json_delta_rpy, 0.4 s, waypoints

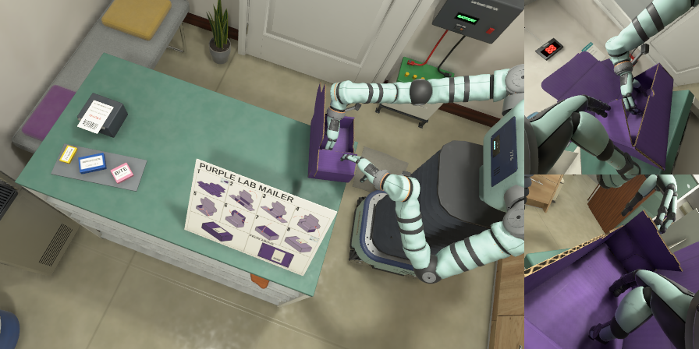R 589 -31 894, 10 2 -100, -8 100 1, 60, tips 12 2 104, 17 75 105, 3 75 105. L 498 99 986, 30 -18 -93, -79 49 -36, 81, tips 12 11 103, 18 -93 103, 3 -89 105. Base. Camera 771 665 2101, 2 -38 -92, -97 -23 8

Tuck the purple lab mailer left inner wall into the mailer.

{"right": {"position": {"x": 0.3, "y": -1.0, "z": -12.9}, "rotation": {"roll": -0.6, "pitch": 0.2, "yaw": -0.1}, "grip": 0.72, "thumb": {"thumb_x": 1.2, "thumb_y": 1.9, "thumb_z": 0.3}, "index": {"index_x": 0.4, "index_y": 0.1, "index_z": 0.5}, "middle": {"middle_x": 0.0, "middle_y": 0.2, "middle_z": 0.0}}, "left": {"position": {"x": 13.5, "y": -10.3, "z": -17.3}, "rotation": {"roll": 2.9, "pitch": 4.9, "yaw": -6.4}, "thumb": {"thumb_x": 0.1, "thumb_y": 0.0, "thumb_z": 0.5}, "index": {"index_x": 0.5, "index_y": 5.5, "index_z": 1.7}, "middle": {"middle_x": 0.0, "middle_y": 0.1, "middle_z": 0.1}}}
